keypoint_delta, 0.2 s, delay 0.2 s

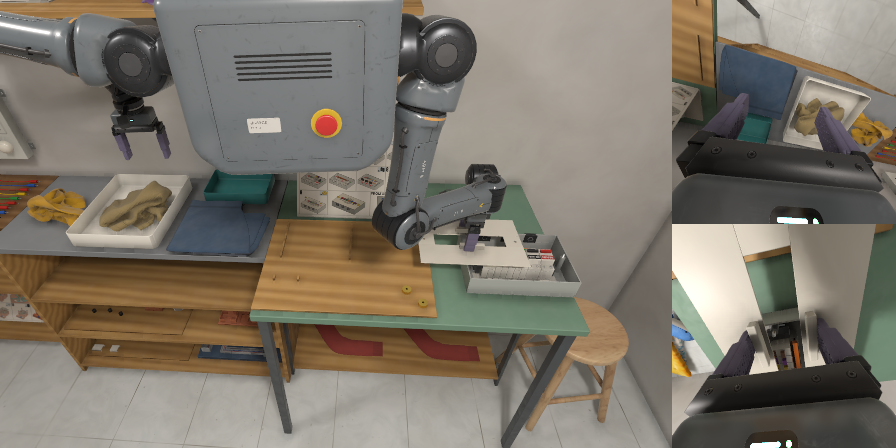R 364 811 899, -1 100 1, 7 -1 100, 83. L -522 548 966, 0 100 0, -100 0 -2, 94. Base. Camera 926, -2 64 77, 100 3 0

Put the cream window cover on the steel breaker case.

R607500476500500509499501489 L500500500 B500500500
